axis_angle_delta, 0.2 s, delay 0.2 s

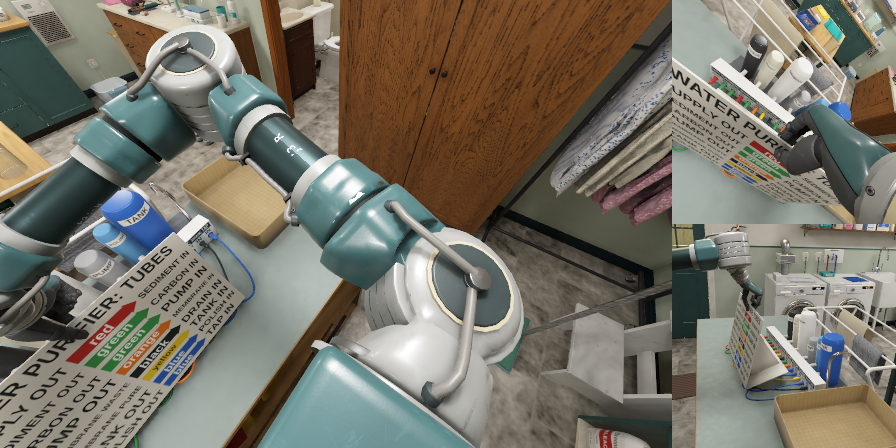R 504 101 1160, -13 -1 -99, 98 13 -13, 0, tips 15 36 123, 23 48 124, 6 47 124, -10 43 56, -22 42 51. Base. Head -56 55. Camera 95 -62 1596, 32 -48 -82, -83 -55 0

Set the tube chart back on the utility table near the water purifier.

position: 1.7 0.2 -2.3; rotation: -0.16 0.99 0.00 3.6; thumb: 0.3 3.4 -1.8; index: -0.4 -1.7 -0.9; middle: -0.3 -1.9 -1.3; ring: 0.0 -0.1 0.0; little: 0.1 -0.1 0.0
base: 0.0 0.0 0.0
head: 0.1 0.0
